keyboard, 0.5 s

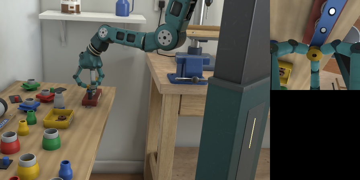R -161 431 1223, 0 100 -2, 98 -1 -20, 25, tips 0 -22 136, 18 10 136, -17 10 136. Base. Camera 501, 2 33 94, 100 -6 0

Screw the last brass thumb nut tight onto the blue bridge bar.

> q28 z9 thumb 0 -6 1 index 5 3 1 middle -5 3 1
